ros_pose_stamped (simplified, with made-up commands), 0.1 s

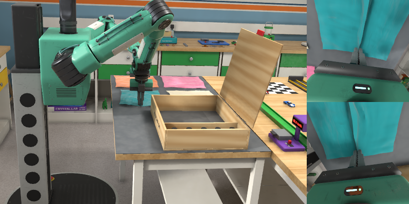R 391 67 15, 1 9 -100, 100 -7 0, 2. L 410 291 15, 0 -9 -100, -100 7 0, 2. Base. Camera 175 -1674 628, 15 93 -33, 99 -14 5
right_pose: {position: {x: 0.3909, y: 0.0670, z: 0.0147}, orientation: {x: -0.729, y: -0.683, z: -0.033, w: 0.031}}
right_gripper: {position: 0.0024}
left_pose: {position: {x: 0.4104, y: 0.2910, z: 0.0146}, orientation: {x: 0.682, y: -0.730, z: 0.032, w: 0.031}}
left_gripper: {position: 0.0024}
base: {forward: 0.0000, left: 0.0000, turn_left: 0.000}

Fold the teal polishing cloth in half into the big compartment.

right_pose: {position: {x: 0.3910, y: 0.0667, z: 0.0298}, orientation: {x: -0.730, y: -0.682, z: -0.034, w: 0.032}}
right_gripper: {position: 0.0000}
left_pose: {position: {x: 0.4101, y: 0.2912, z: 0.0283}, orientation: {x: 0.682, y: -0.730, z: 0.031, w: 0.032}}
left_gripper: {position: 0.0006}
base: {forward: -0.0001, left: -0.0001, turn_left: 0.000}
